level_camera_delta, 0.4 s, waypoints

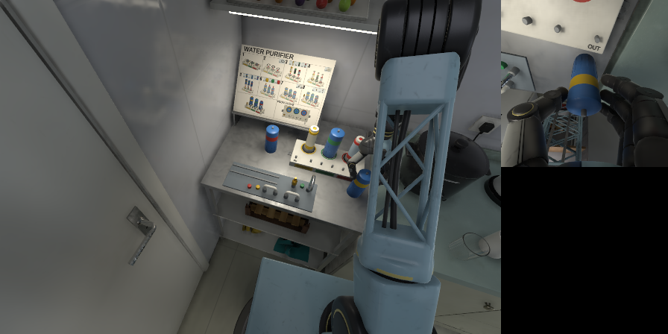R 453 755 504, -6 93 -35, 99 1 -15, 56, tips 0 -41 176, 30 37 178, 0 38 178, -30 38 178. Base. Camera 1674, 0 81 59, 100 0 0

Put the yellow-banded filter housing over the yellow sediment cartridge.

R501500500500500500480t500531491i500485497m500485496r500485497 B501500500
